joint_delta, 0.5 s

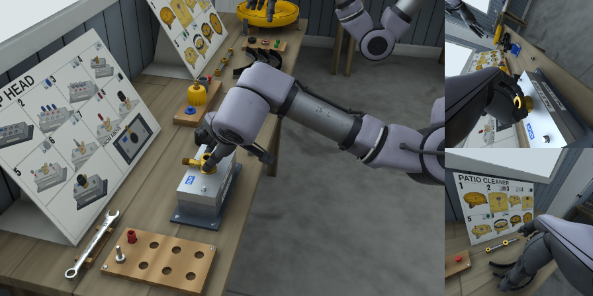R joints 25 -7 123 153 106 -139, 553 -177 1076, 28 18 -94, 62 -78 3, 96, tips 15 -12 123, 26 105 124, 5 106 125, -16 106 122, -40 102 103. L joints 17 41 94 78 -81 -92, 542 401 950, 49 1 -87, -2 100 0, 23, tips 15 -28 124, 22 -66 125, 5 -66 125, -12 -43 56, -28 -40 51. Torso joints 569. Base. Camera 339 1052 1474, 21 -78 -59, -97 -26 0

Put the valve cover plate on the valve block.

R500500500500500500500t500500500 L501500498500499498506t500504499i500495500m500496500r500500500l500500500 B500500500
